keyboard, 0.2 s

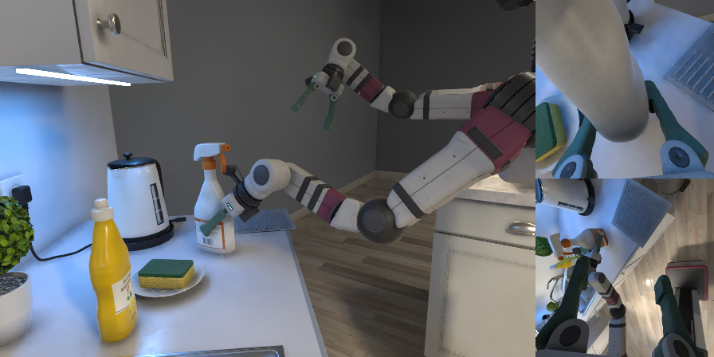R 126 54 991, -46 85 -27, 81 52 27, 100. L -138 296 797, -66 65 38, 50 0 87, 56. Camera 365, -1 23 97, 100 4 0

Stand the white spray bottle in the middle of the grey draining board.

L> d5 r21 w10 e1 x8
